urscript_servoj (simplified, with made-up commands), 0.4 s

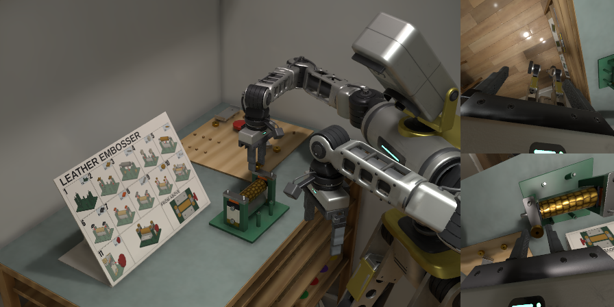R joints 81 81 -72 127 94 -98 -77, 326 -320 137, 0 0 -100, 83 55 0, 34. L joints 123 45 -97 112 -63 97 -113, 369 165 264, 0 0 -100, 0 -100 0, 110. Torso joints 416. Base. Camera 862 1045 1045, -27 -81 -51, -95 32 -1
right: servoj([1.4106, 1.4119, -1.2618, 2.2225, 1.6462, -1.7084, -1.3441])
right: rq_move(177)
left: servoj([2.1464, 0.7881, -1.6979, 1.9486, -1.0911, 1.6856, -1.9775])
left: rq_move(0)
set_torso([0.416])
set_base([0.000, 0.000, 0.0000])

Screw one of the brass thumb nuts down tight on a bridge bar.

right: servoj([1.4903, 1.4109, -1.3421, 2.2215, 1.6519, -1.7034, -2.2882])
left: servoj([2.1545, 0.7861, -1.7028, 1.9450, -1.0855, 1.6856, -1.9803])
set_torso([0.415])
set_base([0.000, 0.000, -0.0001])
